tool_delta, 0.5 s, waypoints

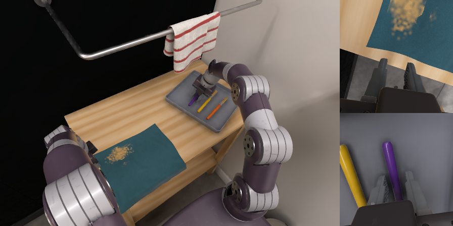R 195 763 679, -21 97 14, -80 -26 54, 30. L -218 720 295, 12 98 13, 71 1 -71, 30. Base. Camera 785, 7 80 60, 100 -8 0

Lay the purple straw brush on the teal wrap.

R500500501500500500480 L500500500 B500500500
